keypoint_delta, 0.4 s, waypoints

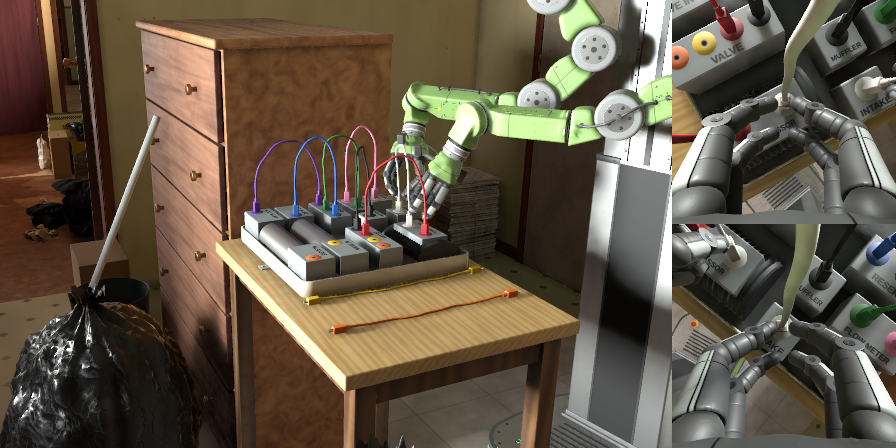R 169 517 1817, -20 88 -42, -91 -1 41, 11, tips 19 -14 146, 18 13 146, -18 12 146, -18 -12 147. L 201 517 1678, -47 88 4, 7 0 100, 13, tips 19 15 146, 18 -14 146, -18 -12 146, -18 13 146. Base. Camera 636, 0 31 95, 100 0 0

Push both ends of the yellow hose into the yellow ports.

R503416524509502503501503506t500498500i500502501m500503501r500497501 L550467484507502508502502500t500501500i500498500m500497500r500503500 B500500500
